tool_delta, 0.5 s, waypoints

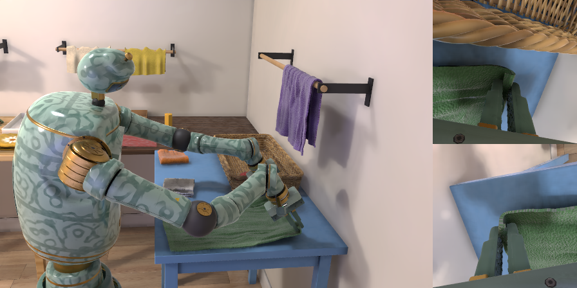R 285 664 1152, 55 83 9, -82 56 -12, 8. L 246 666 1396, 55 83 7, 82 -56 13, 8. Base. Camera 715, 1 33 94, 100 -4 0

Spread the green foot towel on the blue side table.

R500490510498500500498 L500509509501500500498 B500500500
